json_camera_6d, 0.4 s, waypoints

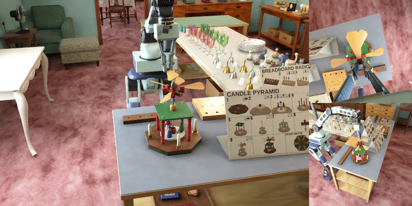R 57 -155 1236, 5 94 34, -98 12 -17, 13. Base. Camera 794, -2 -89 -45
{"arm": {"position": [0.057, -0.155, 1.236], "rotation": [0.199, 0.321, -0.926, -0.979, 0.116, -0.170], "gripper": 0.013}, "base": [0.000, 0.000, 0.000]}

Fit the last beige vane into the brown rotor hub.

{"arm": {"position": [0.102, -0.108, 1.235], "rotation": [0.592, 0.227, -0.773, -0.799, 0.292, -0.526], "gripper": 0.006}, "base": [0.000, 0.000, 0.000]}
